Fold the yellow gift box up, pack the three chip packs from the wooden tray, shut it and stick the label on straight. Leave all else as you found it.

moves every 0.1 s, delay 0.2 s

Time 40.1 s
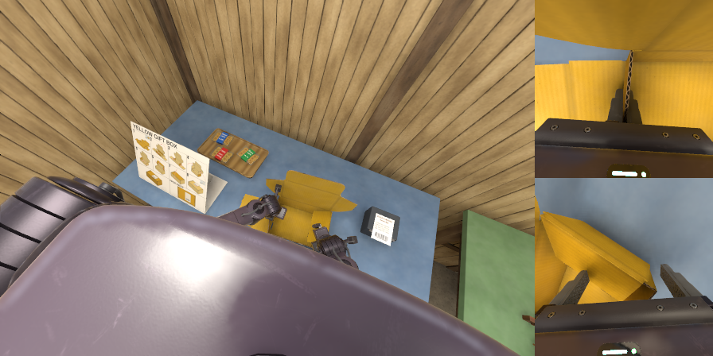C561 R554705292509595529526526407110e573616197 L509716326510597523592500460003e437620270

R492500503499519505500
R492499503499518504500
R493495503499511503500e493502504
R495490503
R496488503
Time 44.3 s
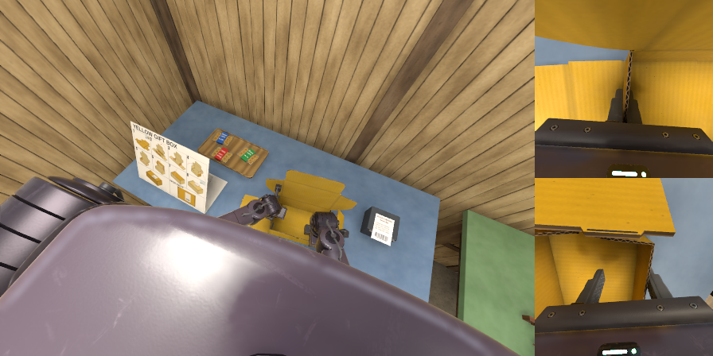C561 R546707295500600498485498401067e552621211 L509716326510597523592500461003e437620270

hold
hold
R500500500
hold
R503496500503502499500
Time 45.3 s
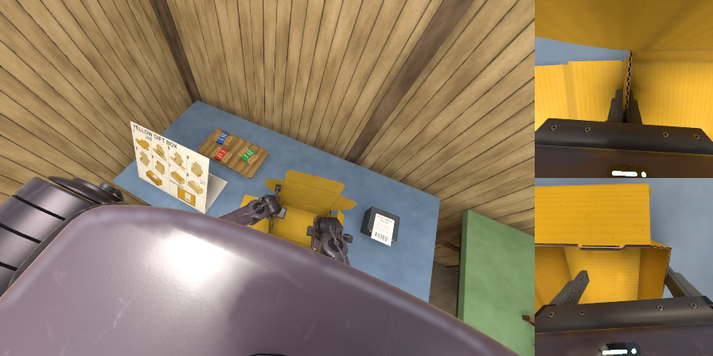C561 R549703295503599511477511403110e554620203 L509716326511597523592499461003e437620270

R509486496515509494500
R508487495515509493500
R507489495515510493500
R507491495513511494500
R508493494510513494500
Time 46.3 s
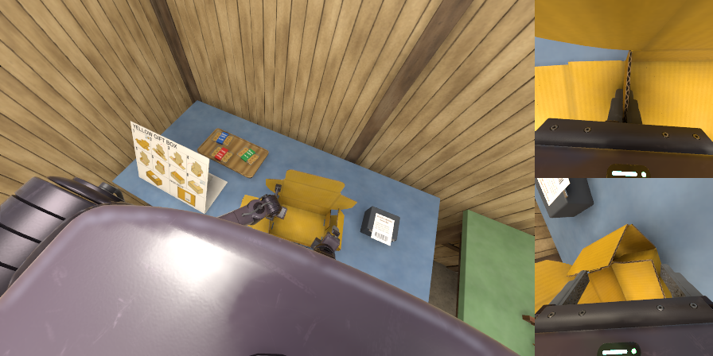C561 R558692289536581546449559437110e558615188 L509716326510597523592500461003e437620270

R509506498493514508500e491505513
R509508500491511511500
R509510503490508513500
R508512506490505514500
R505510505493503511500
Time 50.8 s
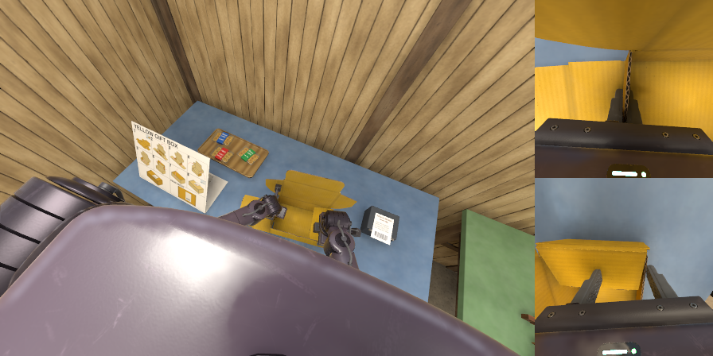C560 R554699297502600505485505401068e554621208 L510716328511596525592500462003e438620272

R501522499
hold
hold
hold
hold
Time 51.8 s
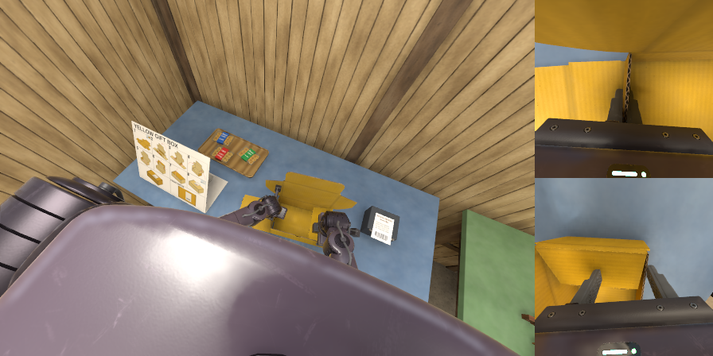C560 R553699297502600508486508401070e554620207 L510716328511596526592500461003e438620272

R504506495506491501500e501496486
R506505497504486501500e502497491
R507504497502485500500
R507503497501485500500
R507502498500484500500
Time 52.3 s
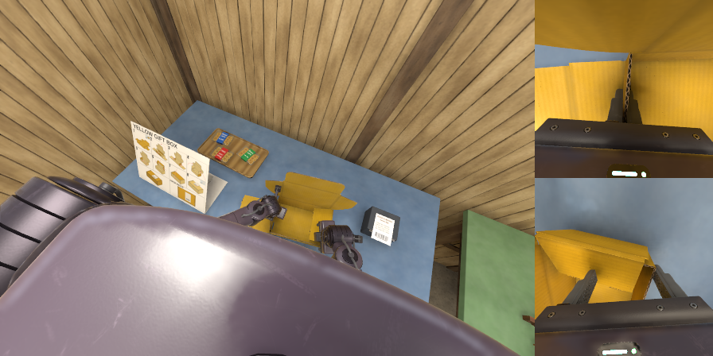C561 R554701294499598520503520402084e554618198 L509716327511596525592500461003e437620270

R507502498499486500500
R505502498499492500500
hold
hold
R501502498499501499492
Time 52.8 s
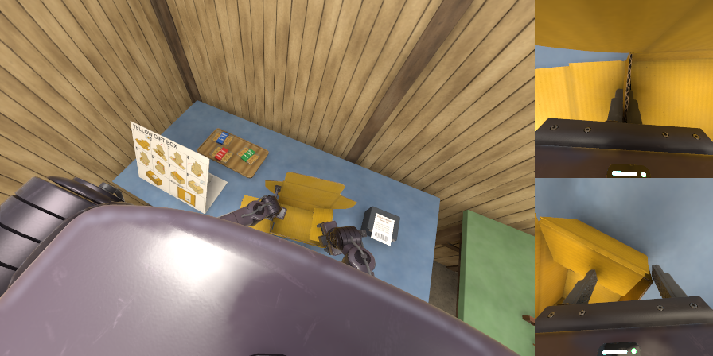C561 R557701293494598521525522406084e554618197 L509716326511596525592500461003e437620270

hold
hold
hold
hold
hold
hold
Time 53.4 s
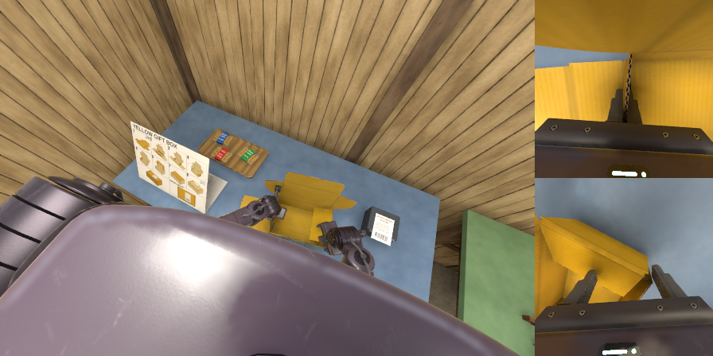C561 R557701293495598521525521406084e555618197 L509716326511596525592500461003e437620270

hold
R501501499499500500500
R502497501499499500500
R503492503499498500500
R502492504
R500495503
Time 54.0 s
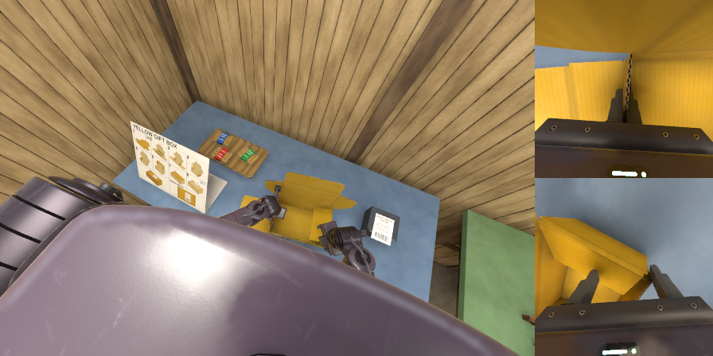C561 R557701293495598520526521406077e554618197 L509716327511596525592500461003e437620270

R499500502
R499504502498500500500
R499507502496500499500
R498507502494501498500
R498509502493501498500
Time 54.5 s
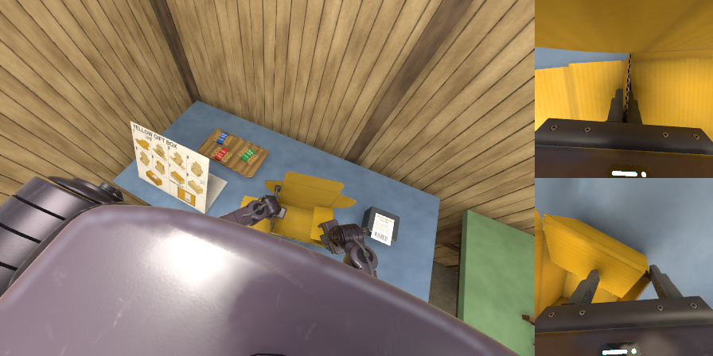C561 R558699294495598519528519406077e554619199 L509716327510596525592500461003e437620270

R499510502493501499500
R500506502495501499500
hold
hold
hold
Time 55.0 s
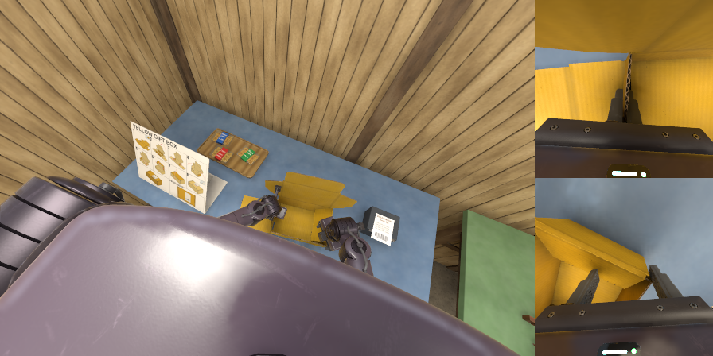C561 R558702294498600509528509404077e556620204 L509716326510596525592500461003e437620270

R499501501500500500491
hold
hold
hold
hold
hold
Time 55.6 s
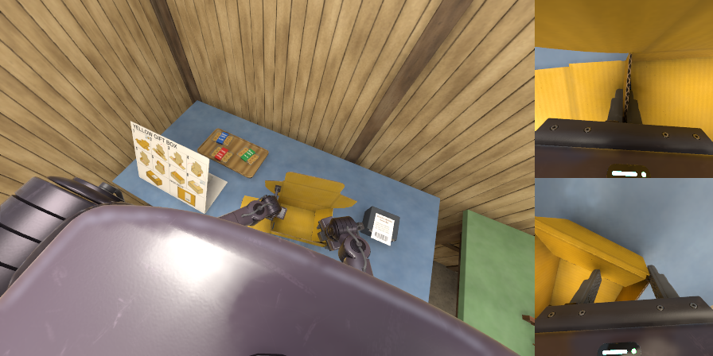C561 R558702294498600508528508404070e556620204 L509716327510596525592500461003e437620270

R499501502499501500500
R499504502497501499500
R499507502495501498500
R499510502495501498500
R500509502497500499500
hold
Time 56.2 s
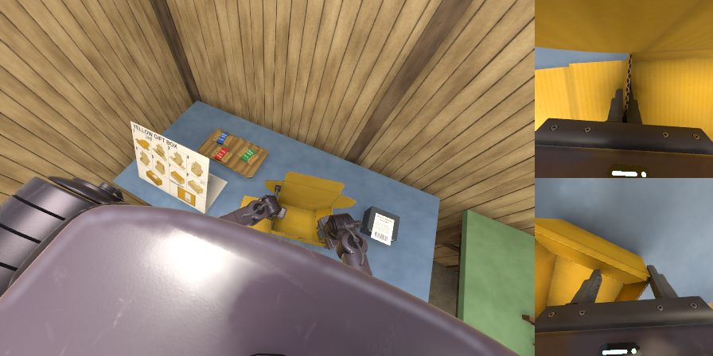C561 R558704294500600502528502404069e557620207 L509716327510596525592500461003e437620270

R500501502500501500500
hold
hold
R500501501501499500500
R503504501501492499500
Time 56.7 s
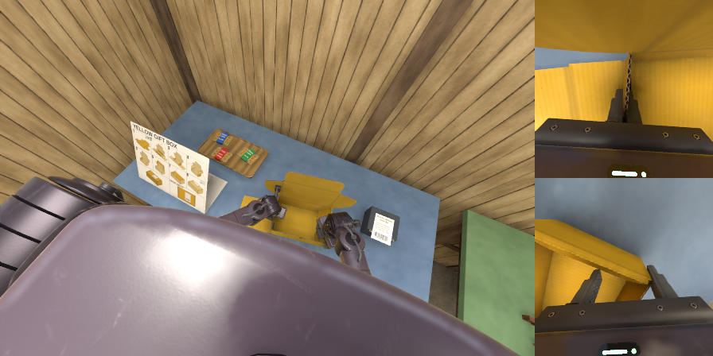C561 R557706294500600500528500404069e557621210 L509716327510596525592500461003e437620270

R506506502502485499497
R508506503503482499500
R507505505504482498488
R506505508504482498500
R504504510504482498480
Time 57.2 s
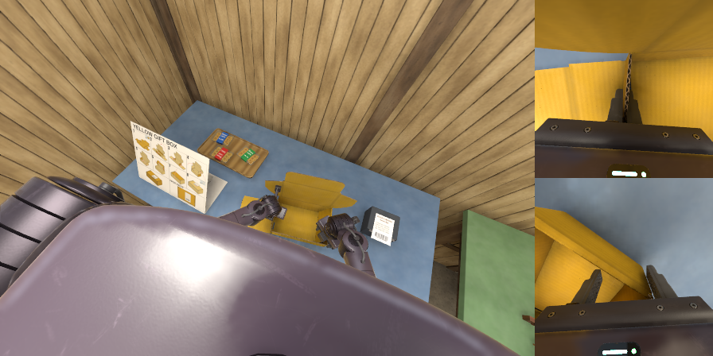C561 R560708295501600504549503413068e561620209 L509716326510596525592500461003e437620270

R504504510504482497500
R504503511504482497493
R504503512504482497500
R505503512504482496494
R504504511504482496500e519495510
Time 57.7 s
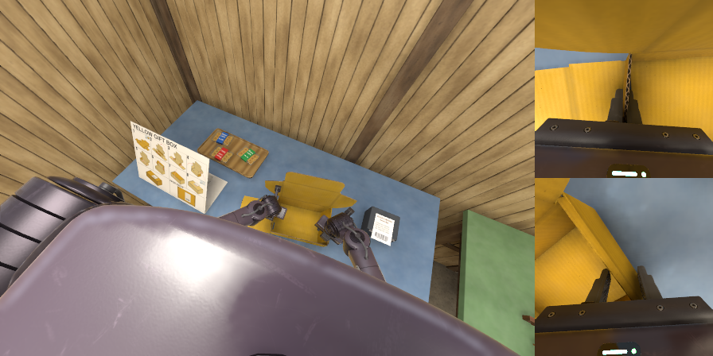C561 R562710301503599512576506435041e569620212 L509716327510596525592500461003e437620270

R504504511504483495494
R504503511503483495500
R504503510502484496480
R505507508501487497500
R504510508500492498500
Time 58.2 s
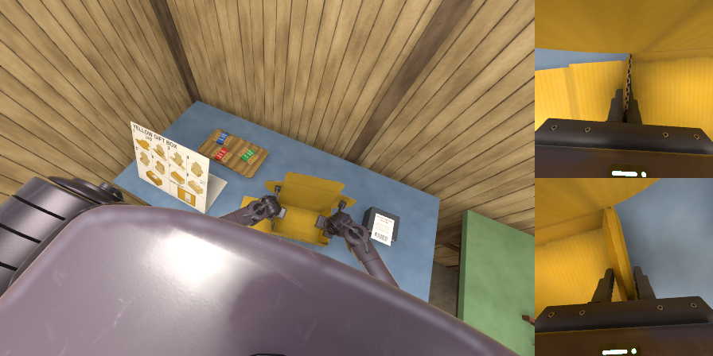C561 R563712307505598519594502465025e577618218 L509716327510596525592500461003e437620270

R502509506500496499500
R501507504500500500493
R500505503500501500493
R499504503501501500494
R499504503501501499495
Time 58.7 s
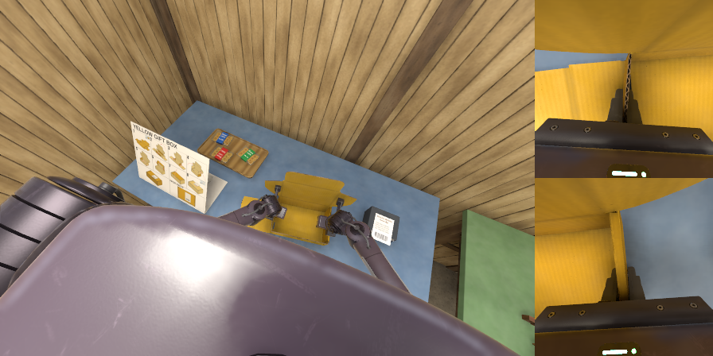C561 R565714309505598520597500476010e580617222 L509716327510596525592500462003e437620270

R499503503500502499495
R498503503500502500495
hold
hold
R498503503
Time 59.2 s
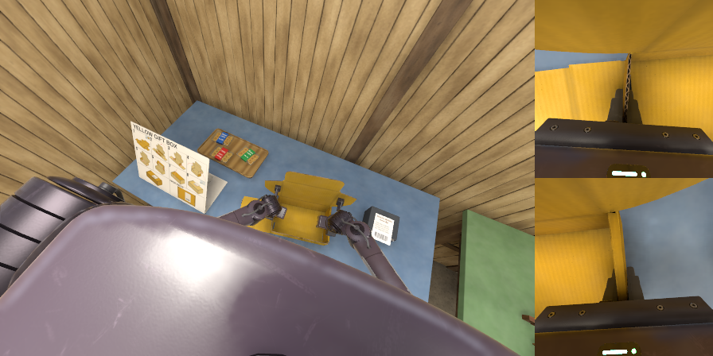C561 R566714309505598520597500476009e580617222 L509716327510596525592500462003e437620271

hold
hold
R499502506507501498507
R500500508513500497500
R500499509516500496500
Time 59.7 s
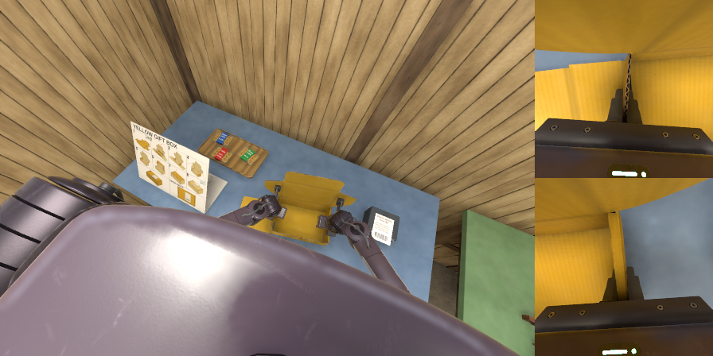C561 R566714309505598520597500476009e579617222 L509716327510596525592500462003e437620271

R500499510516500496500
R499503507511501498507
R499508504
R499512503504501499500
R499516502
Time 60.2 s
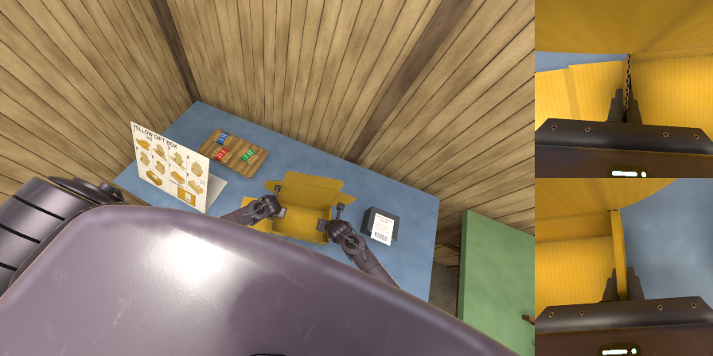C561 R566714312509592539598500478010e584615218 L509716327510596525592500462003e437620271

R499517502
R499518501
R499518501
hold
hold
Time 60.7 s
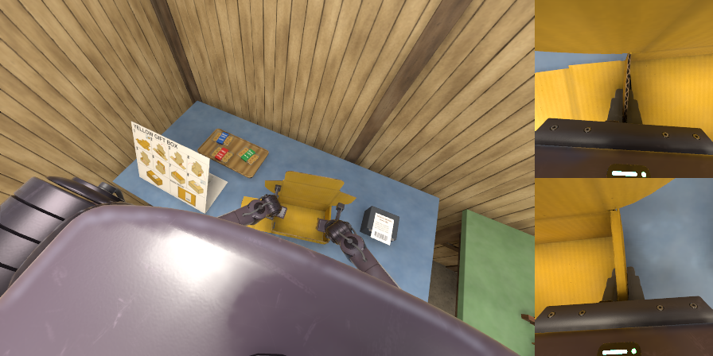C560 R567714313509591540597500478010e584616219 L509716328510596525592500462003e438620272

R499517501
R499512501
R498507501
R498502501
R498499502
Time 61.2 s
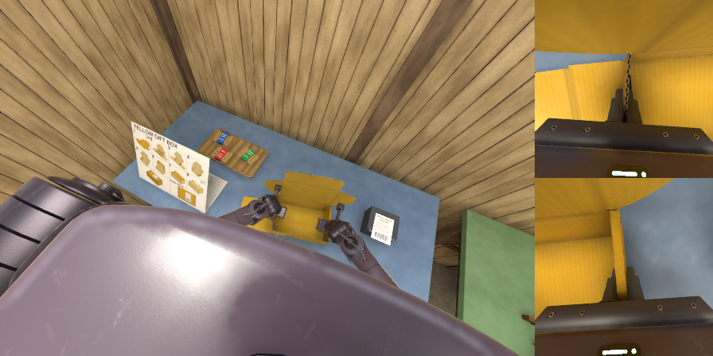C561 R566714312509591539597500478010e584615218 L509716327510596525592500462003e438620271

R498499502
hold
hold
R498505502
R498509503502499500500
R498513503
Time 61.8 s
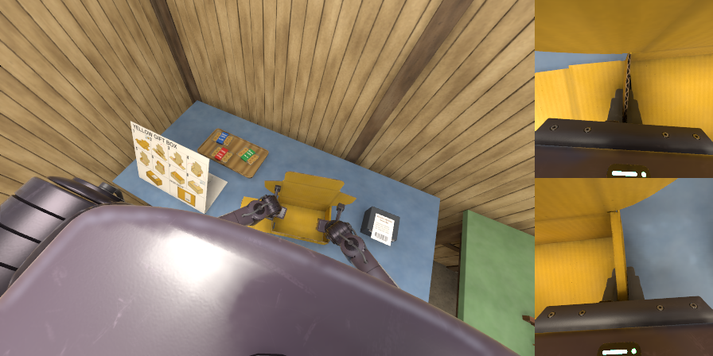C561 R566713311509591540597500478009e584615216 L509716327510596525592500462003e437620270

R499516502
R499518502
R499519502
R499519502
R499519502
